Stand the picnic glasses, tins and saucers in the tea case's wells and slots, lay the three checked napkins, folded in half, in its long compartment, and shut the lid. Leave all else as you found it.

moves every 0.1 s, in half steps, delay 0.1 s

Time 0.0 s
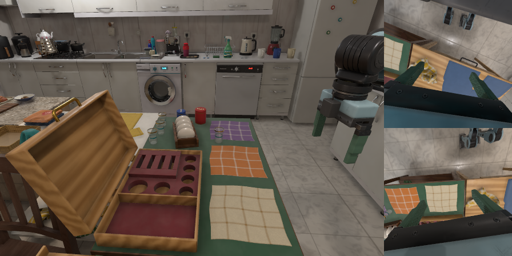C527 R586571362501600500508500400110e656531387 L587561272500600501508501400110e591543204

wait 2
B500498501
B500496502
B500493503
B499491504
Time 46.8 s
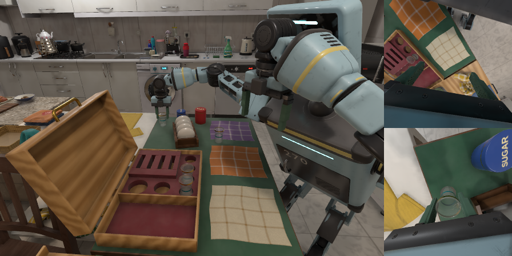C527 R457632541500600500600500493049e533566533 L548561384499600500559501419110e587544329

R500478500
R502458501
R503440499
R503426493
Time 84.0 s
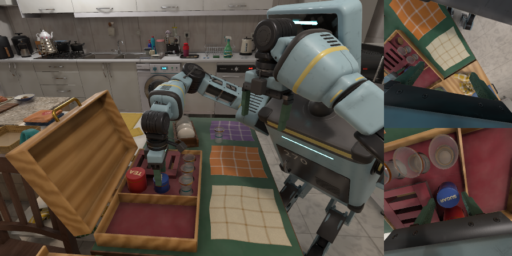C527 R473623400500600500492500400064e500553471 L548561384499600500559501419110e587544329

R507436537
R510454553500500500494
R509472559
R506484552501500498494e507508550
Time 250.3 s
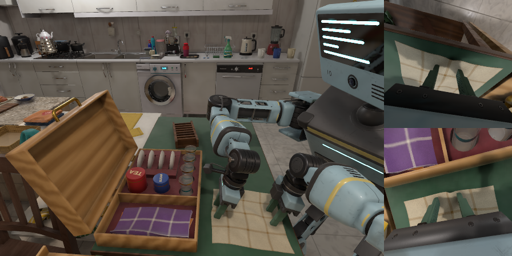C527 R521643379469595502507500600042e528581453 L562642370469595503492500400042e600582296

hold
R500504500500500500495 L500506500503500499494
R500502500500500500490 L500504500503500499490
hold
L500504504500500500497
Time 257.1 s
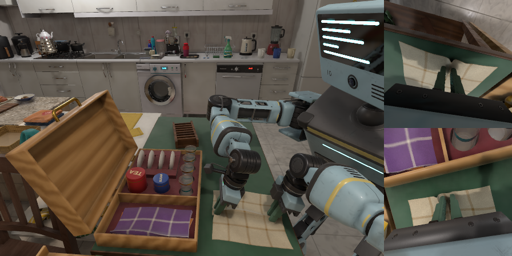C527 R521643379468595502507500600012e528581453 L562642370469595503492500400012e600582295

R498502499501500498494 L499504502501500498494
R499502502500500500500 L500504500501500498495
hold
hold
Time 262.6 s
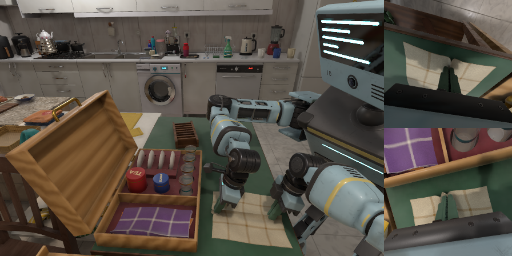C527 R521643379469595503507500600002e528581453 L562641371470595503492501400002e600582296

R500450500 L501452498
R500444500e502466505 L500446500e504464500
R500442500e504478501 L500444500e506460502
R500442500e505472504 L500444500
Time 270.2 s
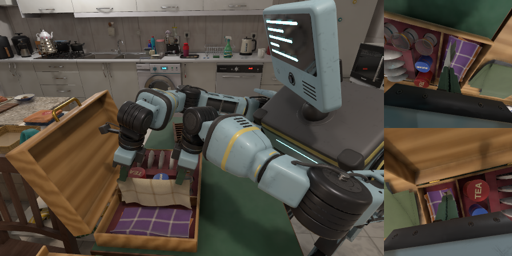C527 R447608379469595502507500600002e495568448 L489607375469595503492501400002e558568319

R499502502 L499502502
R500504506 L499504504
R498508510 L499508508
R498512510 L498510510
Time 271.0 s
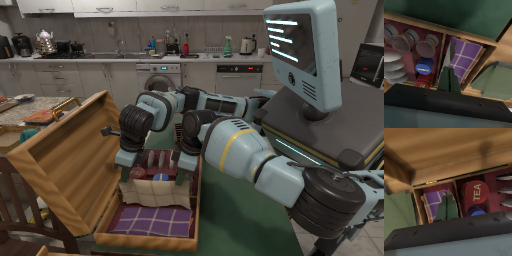C527 R447611382469595502507500600002e495570450 L489610377470595503492501400002e557570320

R500516483 L499516485
R498516482 L499514480
R497512480 L499514480
R499512480 L499512480
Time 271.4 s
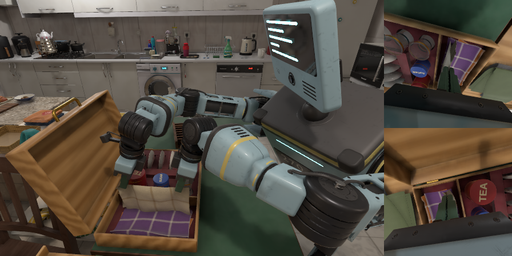C527 R447615379469595502507500600002e495571448 L488614374469595503492501400002e558572318

R499512480 L499512480
R499514480 L499514480
R499514480 L499514480
R499514480 L499514480
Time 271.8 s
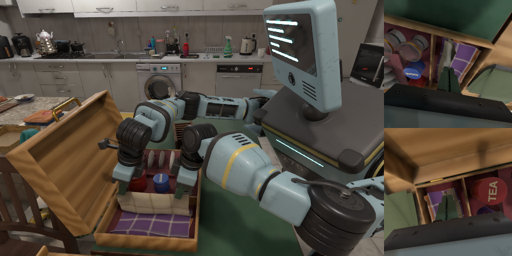C527 R446618374469595502507500600002e495573443 L488617370469595503492501400002e559574314

R498516482 L498516482
R498516482 L499516485
R498516482 L498516482
R500516483 L498514482
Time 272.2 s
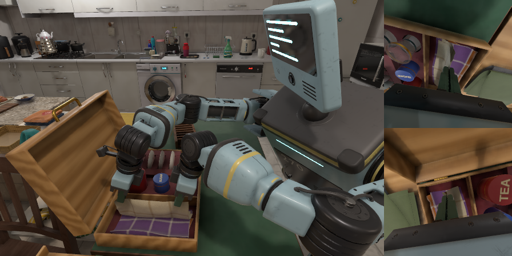C527 R446621371469595502507500600002e496575439 L488620366470595503492501400002e560576312

R500516483 L500516483
R498516484 L499518485
R498518484 L498518482
R500518483 L498516482
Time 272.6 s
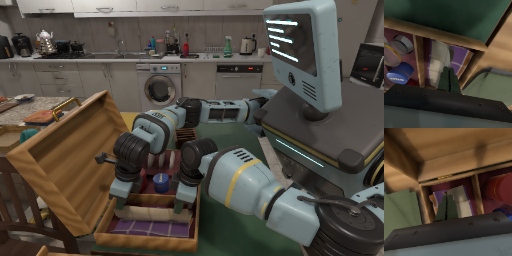C527 R446625367469595502507500600002e497577435 L488624362469595503492501400002e561578309

R500516483 L499516485
R499516485 L499518485
R499518485 L499518485
R498520484 L499518485
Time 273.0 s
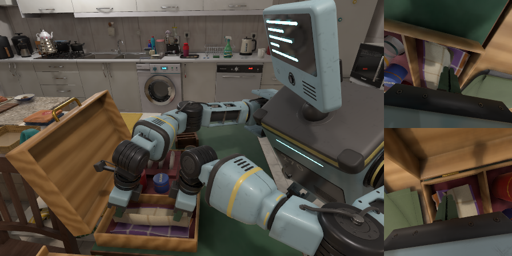C527 R446629363469595502507500600002e498579431 L487627359469595503492501400002e562580307

R499518485 L499518485
R499518487 L499518485
R499516487 L499516487
R500514489 L500514489
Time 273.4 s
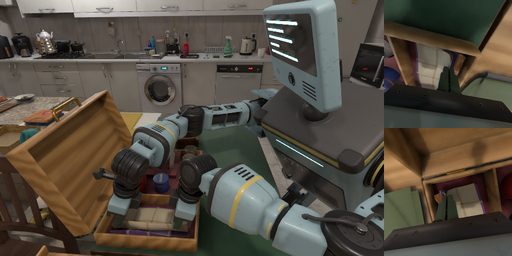C527 R445633360469595502507500600002e499581426 L487631355469595503492501400002e563582305

R499508491 L499510491
R500506494 L500506496
hold
hold
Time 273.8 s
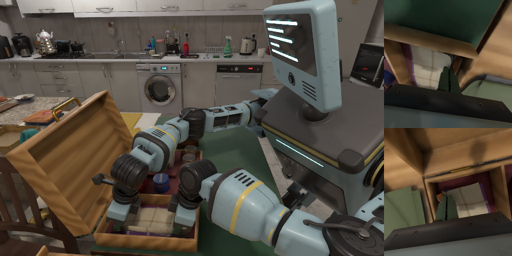C527 R445635358469595502507500600002e500583424 L487634353470595503492501400002e563583304

hold
R500500500500500500518 L500500500500500500518
hold
hold
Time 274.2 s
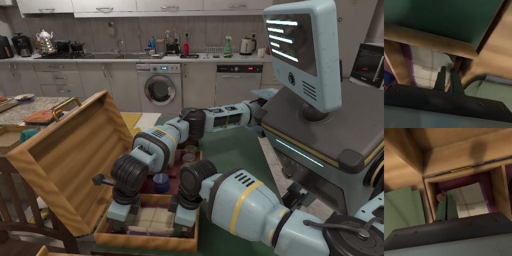C527 R445635358469595502507501600009e500583424 L487634353470595503492501400019e563583304

hold
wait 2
R500496500 L500492500
R500490500 L501484498
R501482498 L500472496
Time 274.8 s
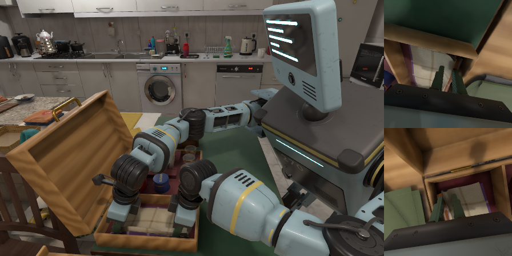C527 R445635358469595502507500600020e500583424 L487633353470595503492501400020e563583304

R500476496 L500462496
R500468496 L500450496
R501464496 L501442498500500500503
R503464499 L508442497e507462498
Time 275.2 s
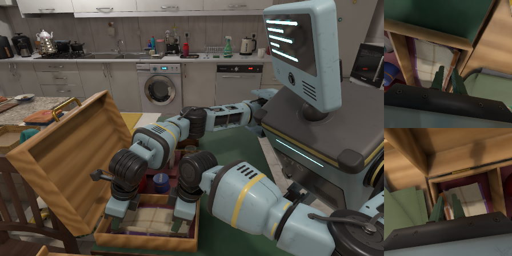C527 R445630357469595502507500600020e501580423 L487625353469595503492501400020e564579304

R503464499 L515444495500500500506
R502462501 L527456487
R504464501500500500503 L538466480500500500503
R505464504e503474503 L546474475e514490480
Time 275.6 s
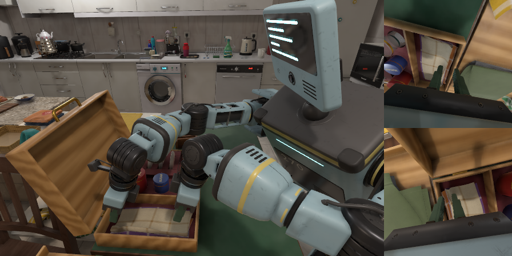C527 R445622357469595502507501600020e502576422 L490614351469595503492501400026e566572302

R508464507500500500504 L551480474500500500503e538490457
R510468512 L553486473
R514470514500500500505 L551484472500500500503
R518470515 L551482474
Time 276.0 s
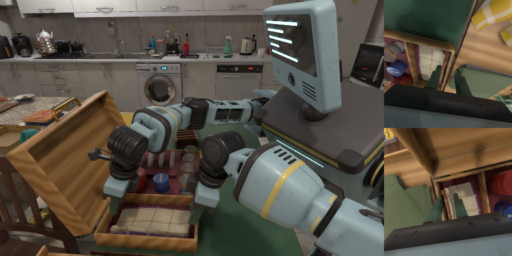C527 R447615358469595502507501600027e501572424 L499609346469595503492501400032e574570293

R521474519500500500504 L551484474501500498504
R521478519 L551484474
R521478519500500500505 L551484474500500500503
R523478519 L551484474
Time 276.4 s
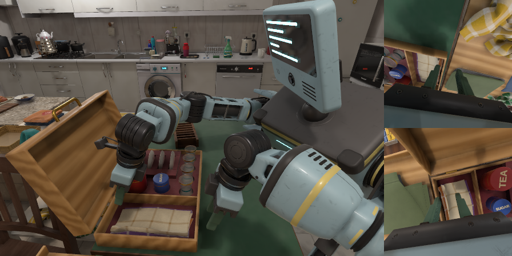C527 R451608362468595502507501600036e499569431 L512605340469595503492501400039e582569285

R523478519501500498503 L551484474
R519480518e498480521 L545486477
R516482515 L538488480501500498503
R511488511 L527492487
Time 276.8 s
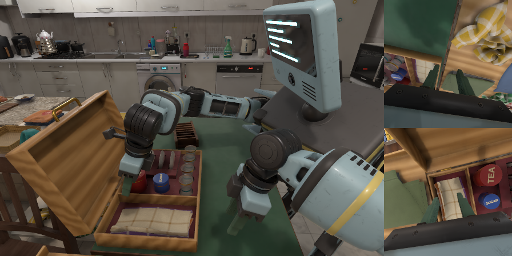C527 R456604366469595502507500600044e498565437 L523602335468595503492501400042e591568279

R506494507 L516494491
L508498497
R502498501 L503500499
hold
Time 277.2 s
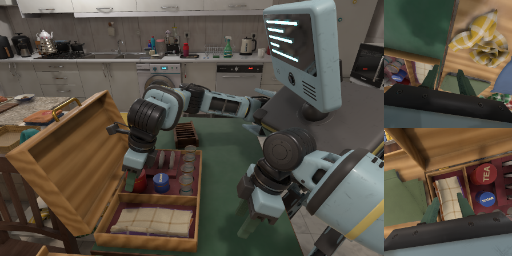C527 R458602368469595502507500600044e498564439 L527601333469595504492501400045e595568277

hold
L500498500
R500494500e499504497 L500492500e497498501
R500482500e498506495 L500482500e495500502
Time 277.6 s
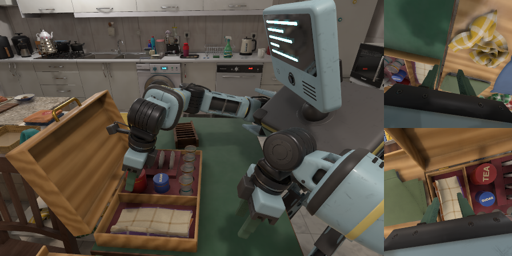C527 R458602368469595502507500600044e498564439 L527600333469595504492501400045e595568277

R500472500e498500495 L500472500499500502500e492496503
R499464502e500488494 L500464500e494486504
R500452500499500502500e505476493 L499454502e494476504
R502446501e506472490 L500446500e493470508
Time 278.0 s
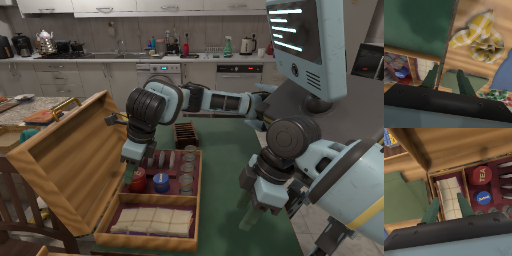C527 R458594368469595502507501600044e498563438 L527593333468595503492501400045e594566277

R500450500e506474490 L500450500e495472507
R500458500e505472491 L500456500e498470506
R500458500e507468494 L500460500e498468506
R500458500e507466494 L500458500e500466506
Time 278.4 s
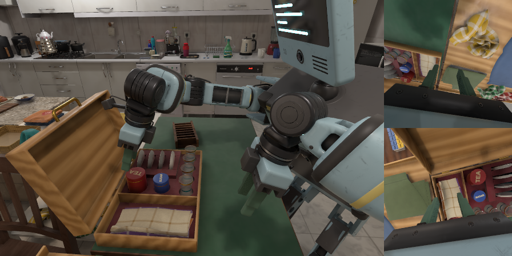C527 R458584368468595502507501600044e499557436 L527583333468595503492501400045e593560279

R500454500e508462495 L500454500e500462506
R502456501e508464495 L500456500499500502500e500462504
R500460500e508468495 L502462501e502466505
R500468500e508472497 L502468501e502472505
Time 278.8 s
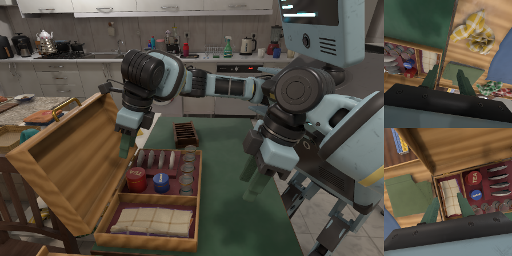C527 R458575368468595501507501600044e501549435 L527574333468595503492501400045e593552280

R500470500e508474497 L500468500e502472505
R500458500e510464495 L500458500e503462510
R502454501e512458496 L500454500e505456508
R502460501e512462496 L500462500e505462508
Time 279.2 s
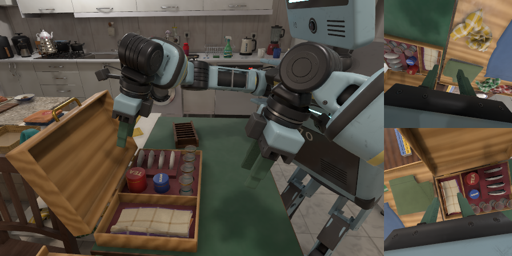C527 R458565368468595501507501600044e503542434 L527565333468595503492500400045e594545281

R500466500e513466494 L500466500e505466508
R500462500499500502500e515464495 L500464500e507464509
R500460500e520460493 L500460500e509458510
R500460500500500500500e524458488 L500460500e510456512
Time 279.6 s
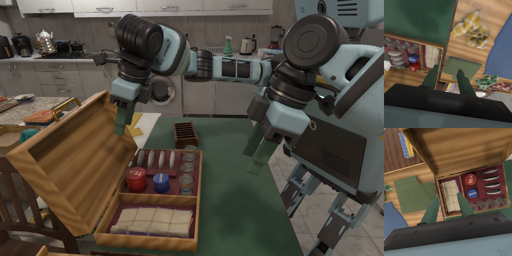C527 R458557368467594501507501600044e506534433 L527556333468595503492500400045e595537282

R500470500e527462487 L502468501e512462513
R500482500501500498500e529466485 L500478500e514466514
R498494499501500498500e527478485 L498488499501500498500e510478512
R498508499e513498488 L496502499
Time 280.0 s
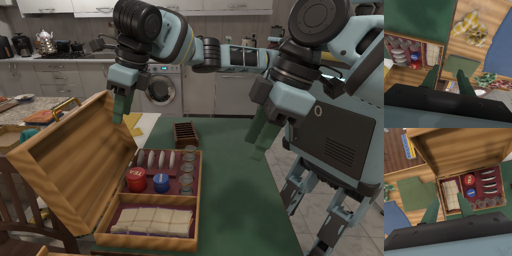C527 R458550368468595501507501600044e512526430 L527550333468595503492500400045e598529285

R498512499503500499500e503508493 L498508499
hold
L500492500
hold
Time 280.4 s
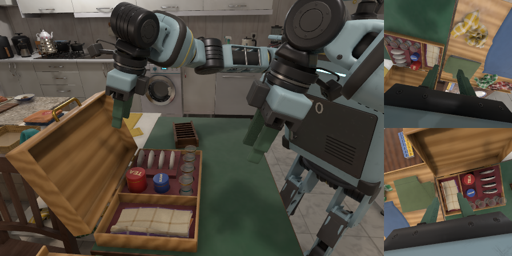C527 R457553368469595503507500600044e514526428 L526551333469595503492501400045e599529286

hold
R497500503497502501500
R493498506496506500500
R487496512492512503500
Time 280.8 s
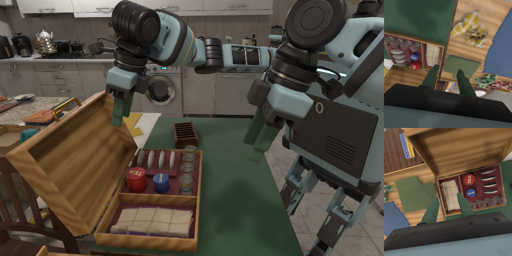C527 R457552368468595502508501600044e514526428 L527551333469595503492501400045e599528286

R480494518488518504500
R474496524485522505500
R468494526483524506500
R468496526483526506500
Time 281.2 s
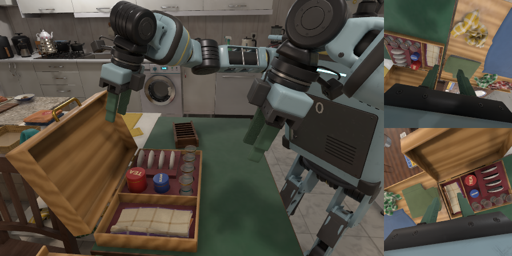C527 R453552372465594498522511597044e511527433 L527551333469595503492501400045e599528286

R468496526483528506497
R470494527483526506500
R470494529483526506500
R468496528483528506500
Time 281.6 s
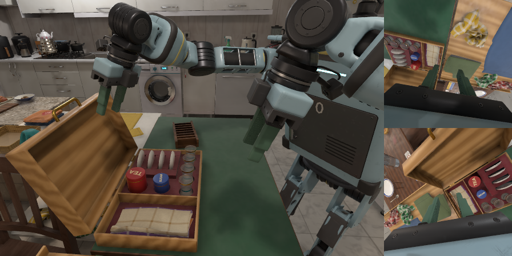C527 R446551378460591492540525588041e508530440 L527551333469595503492501400045e599528286

R468496528483526506500
R468494526482526508500
R468496528482526508500
R470496527481526505500
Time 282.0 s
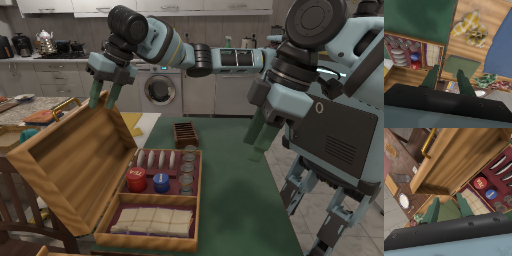C527 R439550384454588489555538574041e506532446 L527551333469595503492501400045e599528286

R470494529483526506497
R468494528483526506500
R468496528483526506500
R470496529483528506500
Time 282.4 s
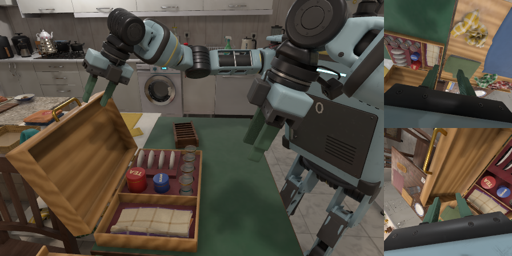C527 R432549390448584487566550557038e505535451 L527551333469595503492501400045e599528286

R469496531483528506500
R470496529483526506500
R467496530483526506497
R468496528483526506497
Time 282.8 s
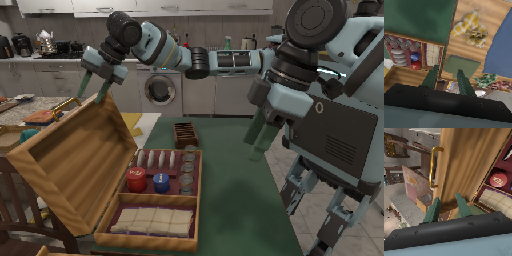C527 R426548396442581487572558538038e505536455 L527551333469595503492501400045e599528286

R470496529483526506500
R469496531483526506500
R469494531483526506500
R472494528485524507500
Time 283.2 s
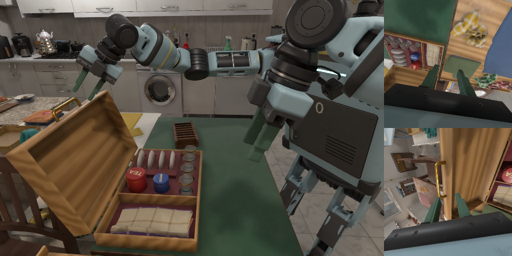C527 R419547403436576489575565512035e505538458 L527551333469595503492501400045e599528286

R476496523487522506500
R483498517490516505500
R490498509493510502500
R496500505497504501500
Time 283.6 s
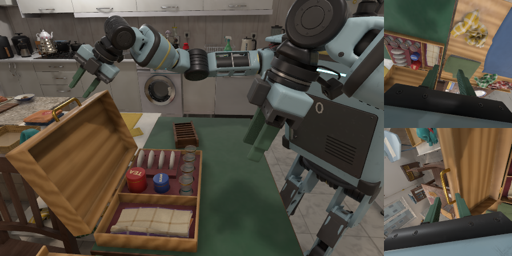C527 R414546408432573491573568497035e504538459 L527551333469595503492501400045e599528286

hold
hold
R496502499
R492504499500500500497
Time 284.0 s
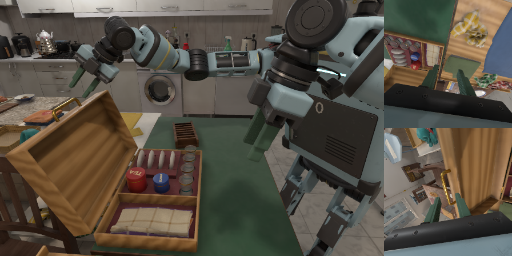C527 R414546408431572491573569494035e504539459 L527551333469595503492501400045e599528286

R486508497
R480514497500500500497
R476518495
R472518496
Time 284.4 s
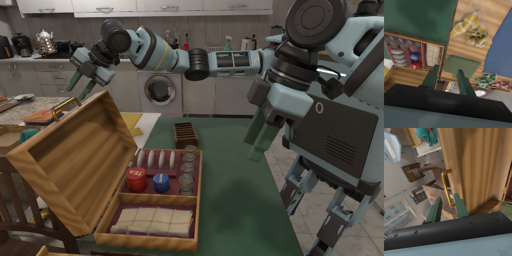C527 R410549408431572491573568494030e505538457 L527551333469595503492501400045e599528286

R474516494
R478514496
R484510496
R490506498
